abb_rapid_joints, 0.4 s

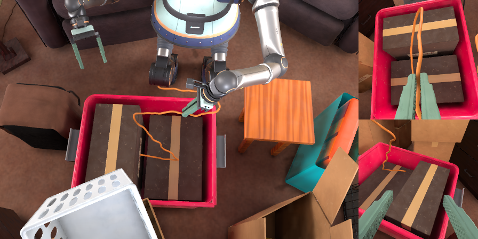R joints -31 28 63 136 -92 81 -28, 318 -387 698, 77 33 -55, 38 -92 -2, 80. L joints 73 16 -50 84 77 -92 150, 514 -10 746, 13 -50 -86, -99 -6 -12, 6. Torso joints 46. Camera 953 -19 1809, -36 -1 -93, -8 100 2
T_ROB_R: MoveAbsJ [-30.8,27.5,63.1,136.4,-92.4,81.2,-27.9], vmax, fine, tool0;
T_ROB_R: g_MoveTo 80.0;
T_ROB_L: MoveAbsJ [73.1,15.8,-50.2,83.7,76.9,-91.7,149.9], vmax, fine, tool0;
T_ROB_L: g_MoveTo 6.1;
Set_torso [45.7];

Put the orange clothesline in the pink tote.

T_ROB_L: MoveAbsJ [64.9,17.3,-52.7,85.1,72.0,-85.4,146.9], vmax, fine, tool0;
T_ROB_L: g_MoveTo 0.0;
